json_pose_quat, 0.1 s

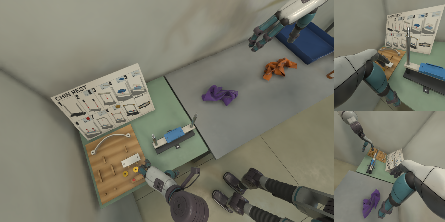R 513 -308 435, 0 0 -100, 59 81 0, 119, tips 21 -14 152, 30 130 154, 6 130 155. L 554 274 130, 16 -27 -95, -89 -45 -2, 119, tips 21 13 152, 34 -130 154, 9 -130 155. Base. Camera 501 276 837, 28 -29 -91, -75 -66 -2
{"right": {"position": [0.513, -0.308, 0.435], "rotation": [0.002, -0.310, -0.951, 0.000], "gripper": 0.119, "thumb": [0.021, -0.014, 0.152], "index": [0.030, 0.130, 0.154], "middle": [0.006, 0.130, 0.155]}, "left": {"position": [0.554, 0.274, 0.130], "rotation": [0.076, 0.840, -0.519, 0.142], "gripper": 0.119, "thumb": [0.021, 0.013, 0.152], "index": [0.034, -0.130, 0.154], "middle": [0.009, -0.130, 0.155]}, "base": [0.000, 0.000, 0.000]}

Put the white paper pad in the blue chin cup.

{"right": {"rotation": [0.002, -0.310, -0.951, 0.001]}, "left": {"position": [0.573, 0.294, 0.122], "rotation": [0.081, 0.871, -0.452, 0.176], "thumb": [0.021, 0.014, 0.152], "middle": [0.009, -0.129, 0.155]}}
